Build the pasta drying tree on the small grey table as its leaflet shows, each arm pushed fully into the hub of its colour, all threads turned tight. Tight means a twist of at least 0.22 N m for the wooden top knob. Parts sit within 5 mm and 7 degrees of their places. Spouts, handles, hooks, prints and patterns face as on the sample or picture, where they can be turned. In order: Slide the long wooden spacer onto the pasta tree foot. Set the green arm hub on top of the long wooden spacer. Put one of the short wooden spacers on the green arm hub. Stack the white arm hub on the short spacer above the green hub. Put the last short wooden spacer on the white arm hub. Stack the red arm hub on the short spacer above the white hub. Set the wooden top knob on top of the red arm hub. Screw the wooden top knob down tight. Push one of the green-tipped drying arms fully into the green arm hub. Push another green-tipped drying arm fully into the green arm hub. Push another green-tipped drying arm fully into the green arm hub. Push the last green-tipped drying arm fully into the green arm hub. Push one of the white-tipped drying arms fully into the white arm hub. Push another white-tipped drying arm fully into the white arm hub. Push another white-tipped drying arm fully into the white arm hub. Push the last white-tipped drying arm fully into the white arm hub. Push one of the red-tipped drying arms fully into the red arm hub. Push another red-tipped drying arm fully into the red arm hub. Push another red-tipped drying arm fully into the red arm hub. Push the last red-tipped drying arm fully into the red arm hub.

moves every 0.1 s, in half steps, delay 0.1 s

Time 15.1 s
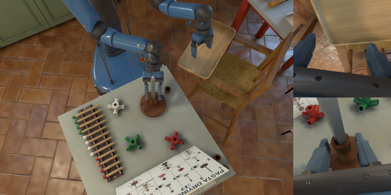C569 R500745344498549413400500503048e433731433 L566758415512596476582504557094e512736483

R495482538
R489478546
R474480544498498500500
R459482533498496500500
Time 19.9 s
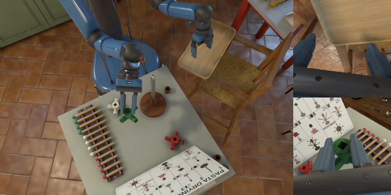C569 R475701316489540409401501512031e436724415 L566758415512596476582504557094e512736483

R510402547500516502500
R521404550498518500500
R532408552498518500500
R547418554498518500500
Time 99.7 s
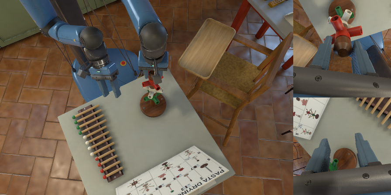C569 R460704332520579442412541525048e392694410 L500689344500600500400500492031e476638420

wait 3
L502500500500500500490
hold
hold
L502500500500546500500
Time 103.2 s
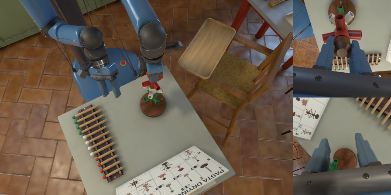C569 R460704332520579442412541525048e392694410 L500689344500600499496499400031e476639421

L502498500500610500500
L502498500500610500500
L502498500500602500510
L502498500500560500500
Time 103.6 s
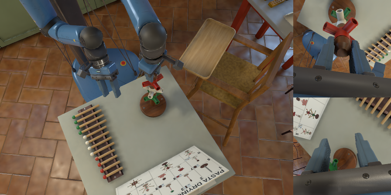C569 R460704332520579442412541525048e392694410 L500689344500600500424499435031e476638420

L502498500500510500500
L500500502500456500500
L499500502500412500500
L498500500502394500500
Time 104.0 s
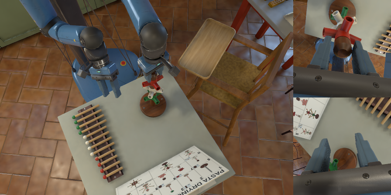C569 R460705332520579442412541525048e392694410 L500689345500600499429499430041e476638421

L498498500500390500500
L500498500500390500500
L500500500500390500500
L500500500500390500500
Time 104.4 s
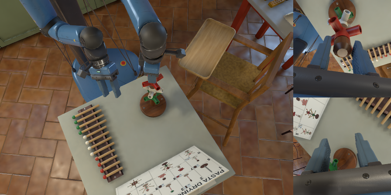C569 R460704332520579442412541525048e392694410 L500689344500600500515500401041e476638420

L498500500500392500500
L500498500500392500500
L500500500500390500500
L500500502500390500500
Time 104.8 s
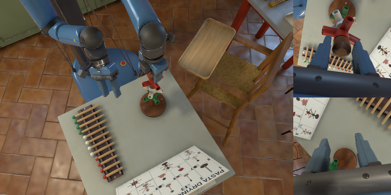C569 R460704332520579442412541525048e392694410 L500689344500600499577500436041e476638420

L500500502500390500500
L500500500500392500500
L500498500500392502500
L498498500500390502500
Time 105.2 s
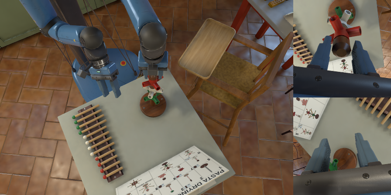C569 R460704332520579442412541525048e392694410 L500689344500600500599500514041e476638420

L500500500500390500500
L500500500500390500500
L498498500500390500500
L499498502500392500500
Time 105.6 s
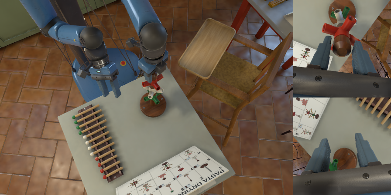C569 R460704332520579442412541525048e392694410 L500689344500600500556501583041e476638420

L500500500500392500500
L500500500500390500500
L500498500500390500500
L500500500500392500500
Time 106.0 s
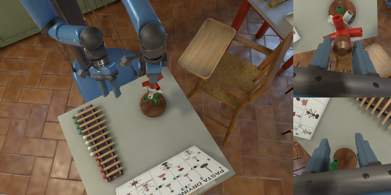C569 R460704332520579442412541525048e392694410 L500689344500600500476500597041e476638420

L500500500500390500500
L500500500500390500500
L500500500500392500483
L500498502500390500500
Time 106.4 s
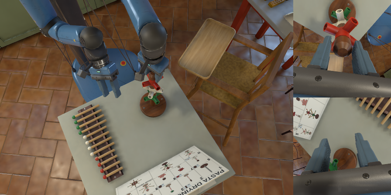C569 R460704332520579442412541525048e392694410 L500689344500600500412500548041e476638420

L500498502500398500500
L500500500500438500500
L502500500500478500500
hold
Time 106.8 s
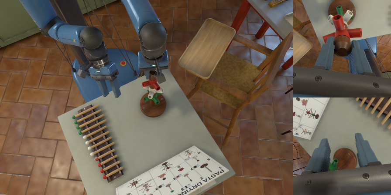C569 R460704332520579442412541525048e392694410 L500689345499600500400499491031e476638420

hold
L502500500500500500490
hold
hold
L502500500500548500500
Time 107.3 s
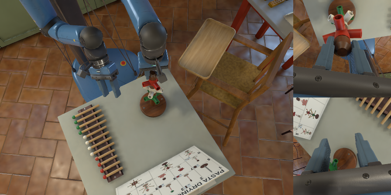C569 R460704332520579442412541525048e392694410 L500689345499600500401499490031e476638420

L502500500500594500500
L502500500500610500500
L502500500500612500500
L502500500500612500500
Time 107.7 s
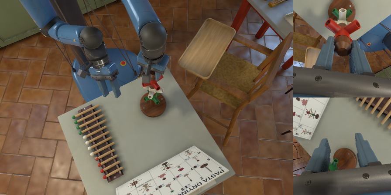C569 R460704332520579442412541525048e392694410 L500689345500600500421500561031e476638420

L500500500500612500500
L500500500500610500500
L500500500500610500500
L500500500500610500500
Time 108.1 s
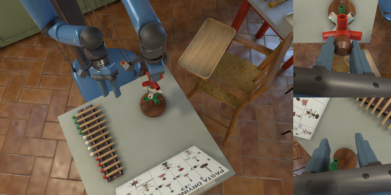C569 R460704332520579442412541525048e392694410 L500689344500600500494500600031e476638420

L500500500500610500500
L500500500500610500500
L500500500500610502500
L500500502500610502500
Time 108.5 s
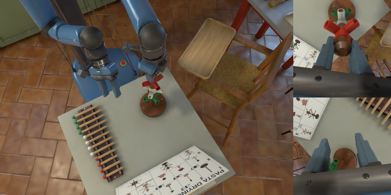C569 R460704332520579442412541525048e392694410 L500689344500600500570500572031e476638420

L500500502500610500500
L500500502500610500500
L500498502500610502500
L500498502500610502500
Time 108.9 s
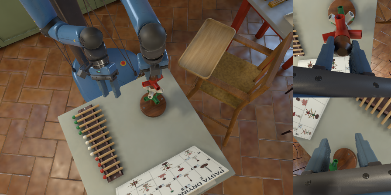C569 R460705332520579442412541525048e392694410 L500689344500600500600500496031e476638420

L500498502500608502500
L500498502500608502500
L502498501500610502500
L502498501500610502500
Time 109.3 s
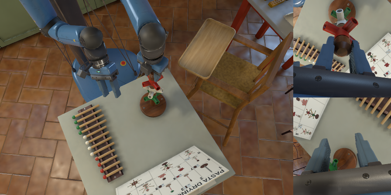C569 R460704332520579442412541525048e392694410 L500689344500600500564500423031e476638420

L502498501500610502500
L502498501500610502500
L502498501500610500500
L502498501500610500500
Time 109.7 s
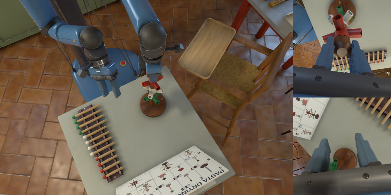C569 R460704332520579442412541525048e392694410 L500689344500600499486499401031e476638421

L502498501500610500500
L502498500500610500500
L502498500500602500510
L502498500500562500500
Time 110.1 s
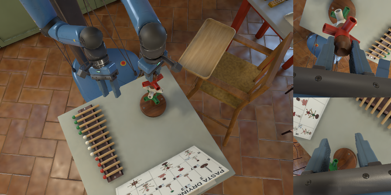C569 R460704332520579442412541525048e392694410 L500689345500600500418499442031e476638420

L502498500500512500500
L502498500500454500500
L500500500500410500500
L500500500500394500500
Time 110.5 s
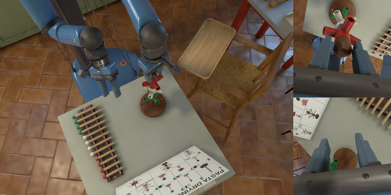C569 R460704332520579442412541525048e392694410 L500689344500600500436499423041e476638420

L498498500500392500500
L498498500500390500500
L498500500502390500500
L500500500502390500500
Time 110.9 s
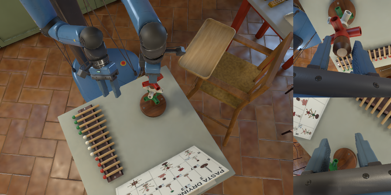C569 R460704332520579442412541525048e392694410 L500689344500600500514500401041e476638420

L500500500500390500500
L500498502500390500500
L500498502500392500500
L500500500500392500500
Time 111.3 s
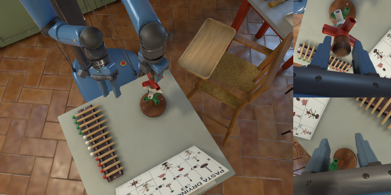C569 R460704332520579442412541525048e392694410 L500689344500600500583500444041e476638420

L500500500500390500500
L500498500500390500500
L500500500500390500500
L498500500500390500500
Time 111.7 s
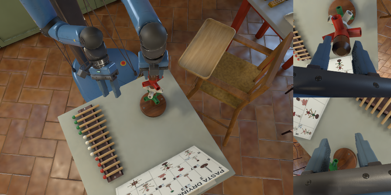C569 R460704332520579442412541525048e392694410 L500689344500600500597500524041e476638420

L498500500500392500500
L500500500500392500500
L500500502500390500500
L500498502500390500500
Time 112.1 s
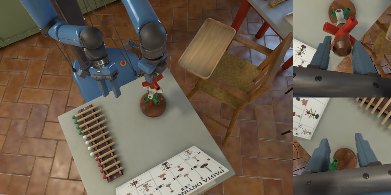C569 R460704332520579442412541525048e392694410 L500689344500600500548500588041e476638420

L500498500500390500500
L500500500500390500500
L500500500500390500500
L500500500500392500500
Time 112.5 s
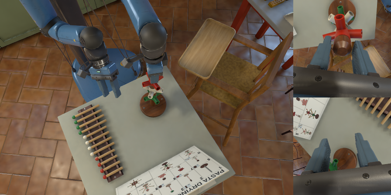C569 R460704332520579442412541525048e392694410 L500689344500600500466500594041e476638420

L500498500500392500500
L498498500500390500500
L498498500500390500483
L500500500500390500500
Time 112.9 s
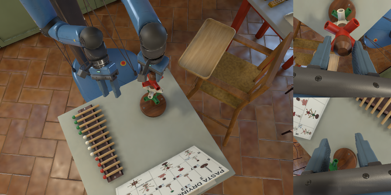C569 R460704332520579442412541525048e392694410 L500689344500600500408500539041e476638420

L500500500500398500500
L500500500500438500500
L502500500500478500500
hold
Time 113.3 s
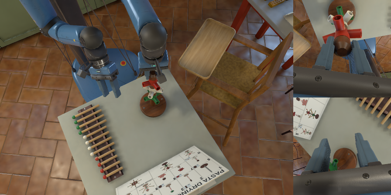C569 R460704332520579442412541525048e392694410 L500689344499600500400499490031e476638420

hold
L502500500500500500490
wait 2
L502500500500548500500
L502500500500594500500
L502500500500610500500
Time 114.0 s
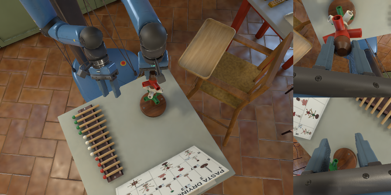C569 R460704332520579442412541525048e392694410 L500689344499600500401499514031e476637420

L502500500500610500500
L502500500500612500500
L502500500500612500500
L502500500498612500500
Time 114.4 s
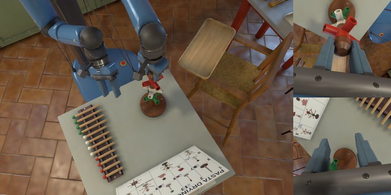C569 R460704332520579442412541525048e392694410 L500689344500600500444500583031e476637420

L502500500498612500500
L502500500500610500500
L502500500500610500500
L502498500498610500500
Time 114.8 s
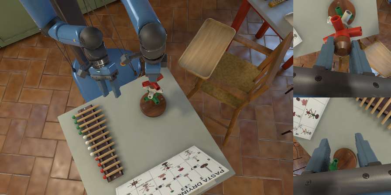C569 R460704332520579442412541525048e392694410 L500689344500600500524500597031e476637420

L502498500498610500500
L502498500500610500500
L502498500500610500500
L502498500499610502500
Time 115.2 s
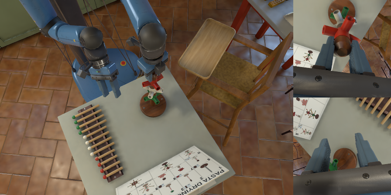C569 R460704332520579442412541525048e392694410 L500689344500600500588500547031e476638420

L502498500500610502500
L502498500500610502500
L502498500499610502500
L502498500499610502500
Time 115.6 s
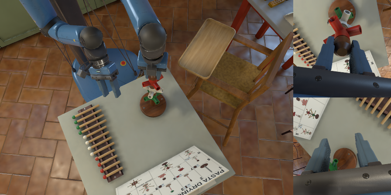C569 R460704332520579442412541525048e392694410 L500689344500600500594500465031e476638420

L502498500500610502500
L500498500500610502500
L500498500500610502500
L502498500500610502500
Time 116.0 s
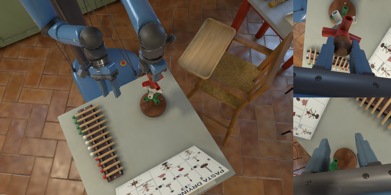C569 R460704332520579442412541525048e392694410 L500689344500600500537500407031e476638420

L502498501500610502500
L502498501500610500500
L502498500500610500500
L500498500500610500500
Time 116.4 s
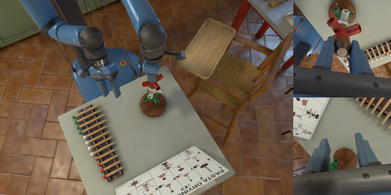C569 R460704332520579442412541525048e392694410 L500689344500600500456500410031e476638420

L502498500500600500510
L502498500500562500500
L502498500500512500500
L500498502500456500500
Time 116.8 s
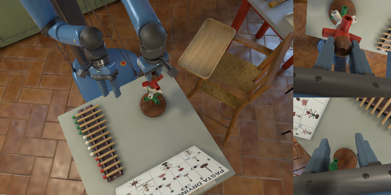C569 R460704332520579442412541525048e392694410 L500689344500600500414500449041e476637420

L499500502500416500500
L498500500500400500500
L498500500500396500500
L500500500500396500500
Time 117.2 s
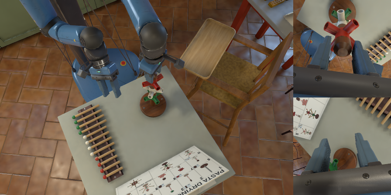C569 R460704332520579442412541525048e392694410 L500689344500600500460500408041e476638420

L500500500500396500500
L500498500500396500500
L498500500500396500500
L500500500500396500500
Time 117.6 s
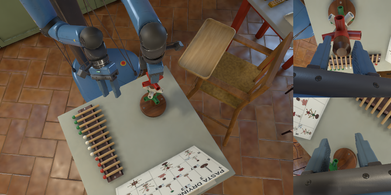C569 R460704332520579442412541525048e392694410 L500689344500600499537500407041e476638420

L500500502500396500500
L500498502500396500500
L500500500500396502500
L500498500500396500500
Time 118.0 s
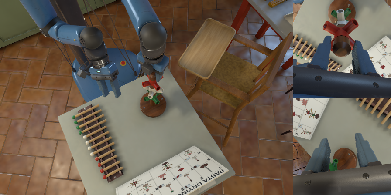C569 R460704332520579442412541525048e392694410 L500689345500600499592500461041e476638420

L500500500502396500500
L498500500500396500500
L498498500500396500500
L500500500500398500500
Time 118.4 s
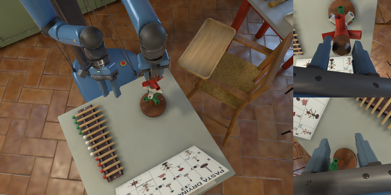C569 R460704332520579442412541525048e392694410 L500689344500600500592500539041e476638420

L500500500500398500483
L500498502500396500500
L500498502500402500500
L500500500500440500500
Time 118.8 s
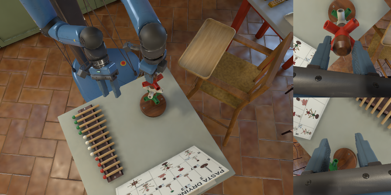C569 R460704332520579442412541525048e392694410 L500689344500600500538500592040e476638420

L500500500500480500500
hold
hold
hold
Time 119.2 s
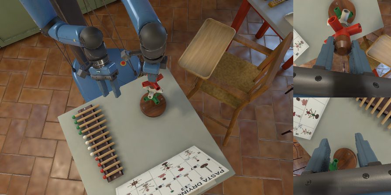C569 R460704332520579442412541525048e392694410 L500689344500600500521500598031e476638420

L500500500500500500490
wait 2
L500500500500544500500
L500500500500588500500
L500500502500602500500
L500500502500604500500
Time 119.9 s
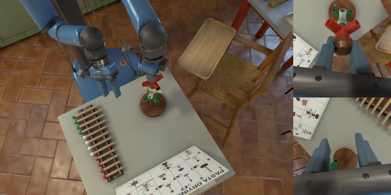C569 R460704332520579442412541525048e392694410 L500689344500600500560500580031e476638420

L500500502500606500500
L500500502500604500500
L500500502500604500500
L500500502500604500500
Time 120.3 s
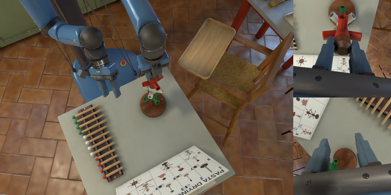C569 R460704332520579442412541525048e392694410 L500689344500600500599500513031e476638420

L500500502500604500500
L500500502500604500500
L502500501500604500500
L502500501500606502500
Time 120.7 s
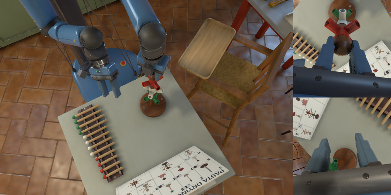C569 R460704332520579442412541525048e392694410 L500689344500600500579500439031e476638420

L502500501500604502500
L502500501500604500500
L502500501500604500500
L500500500500486500500
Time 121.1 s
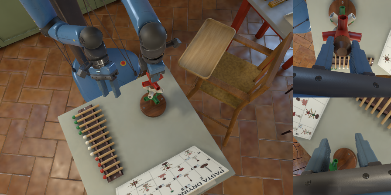C569 R460704332520579442412541525048e392694410 L500689345500600500513500401032e476638420

hold
hold
hold
hold
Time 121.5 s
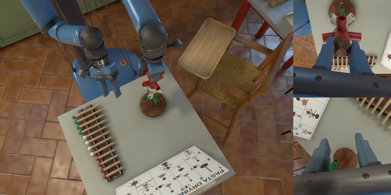C569 R460704332520579442412541525048e392694410 L500689345500600500527500404031e476638420

L500500500500494500513
L500500500500492500500
hold
hold
hold
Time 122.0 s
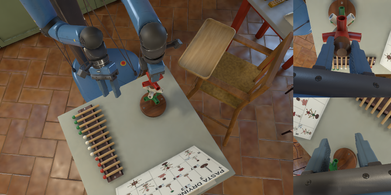C569 R460704332520579442412541525048e392694410 L500689345500600500529500404043e476638420

hold
hold
hold
hold
R494506500504502499472 L498484500
